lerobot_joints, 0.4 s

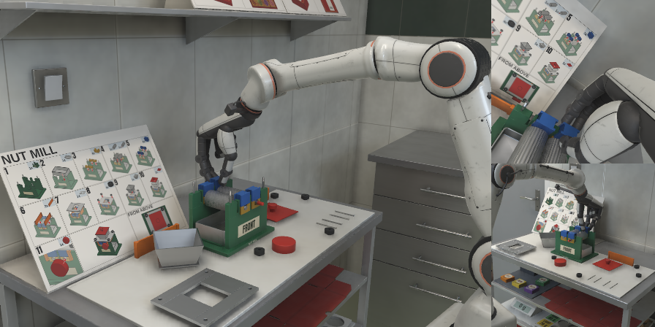R joints -8 16 87 -12 45 -11, 737 112 152, 2 0 -100, 99 13 2, 16, tips 22 46 176, 33 82 178, 9 84 178, -14 61 79, -31 60 73. Torso joints 408. Base. Camera -190 907 530, 69 -67 -27, -69 -72 2
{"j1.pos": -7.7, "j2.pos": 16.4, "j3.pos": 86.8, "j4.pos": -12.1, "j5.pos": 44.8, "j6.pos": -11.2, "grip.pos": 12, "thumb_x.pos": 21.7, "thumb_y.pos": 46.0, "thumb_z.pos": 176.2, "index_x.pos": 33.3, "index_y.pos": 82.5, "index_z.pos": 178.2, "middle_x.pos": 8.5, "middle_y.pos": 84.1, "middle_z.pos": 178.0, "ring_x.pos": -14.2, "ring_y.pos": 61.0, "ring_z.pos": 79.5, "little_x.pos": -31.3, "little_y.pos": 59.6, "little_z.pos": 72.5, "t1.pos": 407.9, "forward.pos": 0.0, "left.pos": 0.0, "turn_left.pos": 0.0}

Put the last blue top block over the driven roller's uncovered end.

{"j1.pos": -7.7, "j2.pos": 16.4, "j3.pos": 86.9, "j4.pos": -12.1, "j5.pos": 44.8, "j6.pos": -11.2, "grip.pos": 14, "thumb_x.pos": 21.7, "thumb_y.pos": 43.9, "thumb_z.pos": 176.3, "index_x.pos": 33.3, "index_y.pos": 84.5, "index_z.pos": 178.1, "middle_x.pos": 8.7, "middle_y.pos": 86.4, "middle_z.pos": 178.0, "ring_x.pos": -14.3, "ring_y.pos": 61.4, "ring_z.pos": 79.2, "little_x.pos": -30.6, "little_y.pos": 59.1, "little_z.pos": 72.9, "t1.pos": 407.9, "forward.pos": -0.1, "left.pos": -0.3, "turn_left.pos": 0.0}
